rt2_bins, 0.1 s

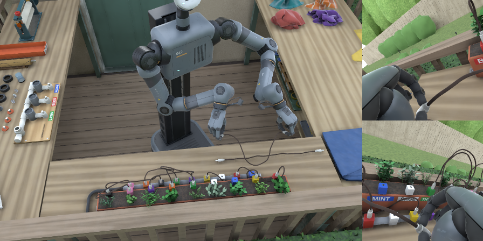R 499 -57 171, 30 2 -95, 46 -88 13, 0, tips 16 34 107, 25 56 109, 6 45 63, -14 43 57. L 623 247 137, 25 -3 -97, -95 -22 -24, 0, tips 17 -35 107, 25 -57 109, 6 -45 63, -14 -43 57. Base. Camera 1157 -604 1412, -54 28 -80, 49 87 -3

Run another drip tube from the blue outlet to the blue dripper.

0 138 127 134 136 118 124 255 128 128 128 128 128 128 128 128 128 128 128 128 122 113 131 115 127 134 255 128 128 128 128 128 128 128 128 128 128 128 128 128 128 128
